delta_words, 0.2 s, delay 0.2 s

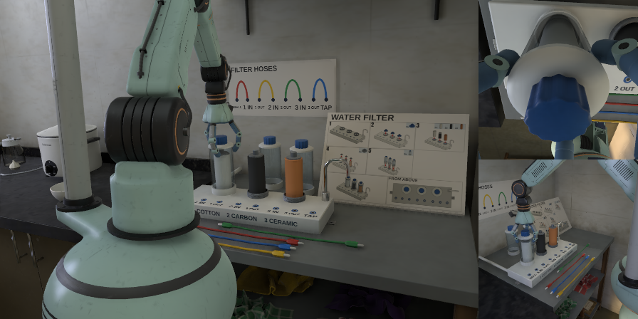R -78 307 1243, 0 100 1, 61 0 -79, 72, tips 0 -46 146, 44 14 146, -30 28 146. Base. Camera 495, -2 27 96, 100 6 0

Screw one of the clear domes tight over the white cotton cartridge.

R right 2 up 1 cw 3 open 9t500494500i505502500m496503500 B500500500
